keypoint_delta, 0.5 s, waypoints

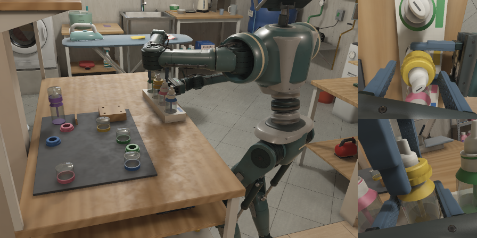R -82 558 1466, -93 7 -36, -36 1 93, 53. L -81 514 1465, 0 100 1, 99 0 16, 67. Base. Camera 639, 2 44 90, 100 -3 0

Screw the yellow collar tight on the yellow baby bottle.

R500500500497500508503500492 L500499500439500570561502431 B500500500
